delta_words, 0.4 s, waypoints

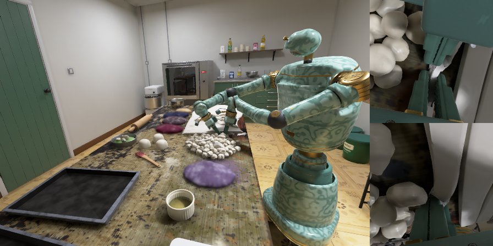R 196 429 1058, 56 82 -8, 14 0 99, 0. L 233 430 1057, -26 97 3, 14 0 99, 10. Base. Camera 445, -2 31 95, 100 6 0

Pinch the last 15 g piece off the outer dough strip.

R down 6 near 1 tipaway 0 L right 44 up 104 near 78 ccw 1 close 4 B500500500
